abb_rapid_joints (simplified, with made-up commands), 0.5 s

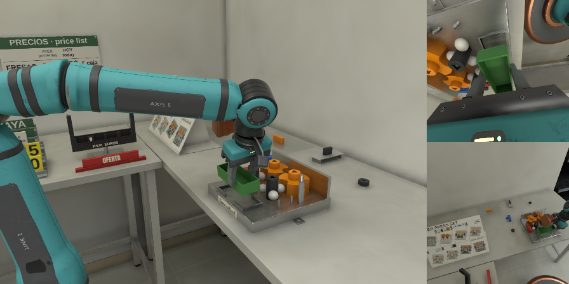R joints -3 -17 115 22 84 -113, 468 104 99, -6 37 -93, -92 -37 -9, 51. Camera 341 -632 446, 7 94 -32, 100 -9 -3
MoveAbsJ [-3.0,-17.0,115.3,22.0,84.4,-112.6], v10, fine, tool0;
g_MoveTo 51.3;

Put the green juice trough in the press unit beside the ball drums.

MoveAbsJ [-2.7,-16.5,117.1,21.9,82.3,-113.7], v50, fine, tool0;
g_MoveTo 45.4;
